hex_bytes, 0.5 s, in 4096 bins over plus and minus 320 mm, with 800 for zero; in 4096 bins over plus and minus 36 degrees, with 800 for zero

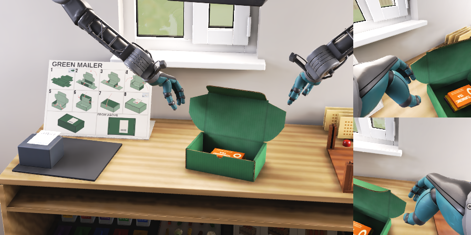R 383 603 1630, -38 91 19, 38 -4 92, 40, tips 15 19 124, 24 74 126, 6 74 126, -10 40 66. L 6 667 1740, 39 91 -16, -39 1 -92, 40, tips 15 -19 125, 23 -74 125, 6 -74 125, -10 -41 66. Base. Camera 867, 0 38 92, 100 -1 0

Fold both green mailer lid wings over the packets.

82F8758B48508078249528008008008008008008008008008008008008B969775C800800800967800800800800800800800800800800800800800800800
